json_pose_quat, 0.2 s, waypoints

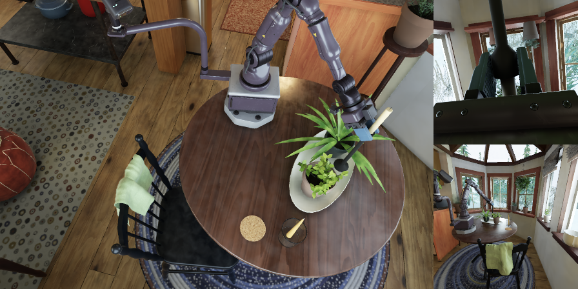R 318 348 1043, 53 59 -61, -75 67 0, 29. Camera 859 -102 1804, -52 -3 -86, -8 100 1
{"arm": {"position": [0.318, 0.348, 1.043], "rotation": [0.402, -0.366, 0.820, 0.181], "gripper": 0.029}}

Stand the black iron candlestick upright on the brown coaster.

{"arm": {"position": [0.317, 0.347, 1.098], "rotation": [0.406, -0.366, 0.817, 0.183], "gripper": 0.000}}
